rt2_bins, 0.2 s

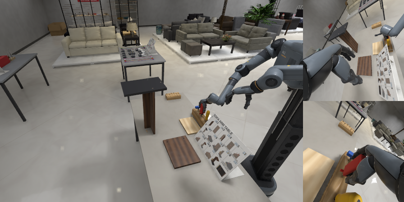R 568 -148 889, 1 -3 -100, 28 -96 3, 64, tips 16 6 124, 27 87 125, 6 87 125, -16 87 121. L 489 339 1290, -1 0 -100, -82 57 0, 72, tips 16 -2 124, 28 -91 125, 6 -91 125, -17 -91 121. Base. Camera 845 1133 1799, 14 -82 -56, -99 -16 -1

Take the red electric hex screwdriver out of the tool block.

0 127 126 127 130 130 144 86 128 128 128 128 128 128 128 128 128 128 128 128 128 128 128 128 128 128 63 128 128 128 128 128 128 128 128 128 128 128 128 128 128 128
